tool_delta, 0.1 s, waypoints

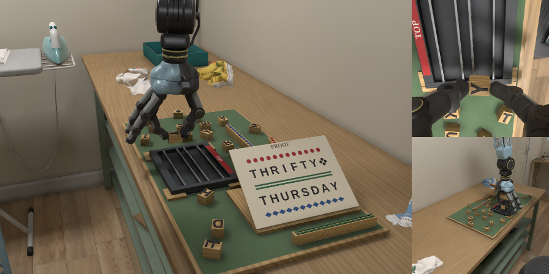R -77 400 916, -4 100 -1, -96 -4 -27, 26, tips 0 -27 176, 30 108 170, 0 22 178, -30 103 172. Camera 484, 0 41 91, 100 -1 0

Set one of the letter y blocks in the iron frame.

R507506503500502491486t500504499i500500500m500493498r500500500
